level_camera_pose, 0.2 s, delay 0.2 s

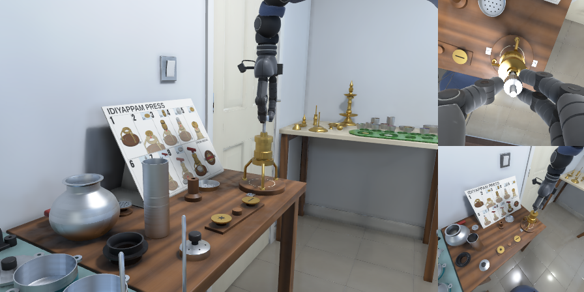R 141 120 1018, 1 100 0, 32 0 95, 20, tips 0 -22 177, 15 21 179, -15 20 179. Base. Camera 355, 0 21 98, 100 -1 0
R535530505501600500532500595020t500500500i500500500m500500500 B500500500

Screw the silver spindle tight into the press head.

R535530505500600499559500581002t500509496i500489496m500492496
